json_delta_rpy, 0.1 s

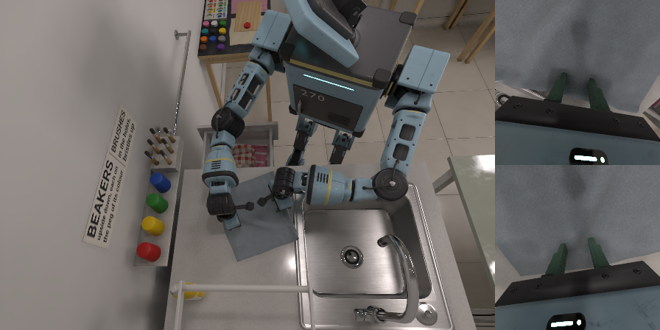R 602 -134 925, -7 7 -99, 67 74 0, 40. L 477 -19 925, 12 -10 -99, -66 -75 0, 40. Base. Camera 782 149 1975, -34 -30 -89, -48 87 -11

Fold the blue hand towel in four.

{"right": {"grip": 0.34}, "left": {"rotation": {"roll": 0.2, "pitch": 0.0, "yaw": 0.0}, "grip": 0.33}}
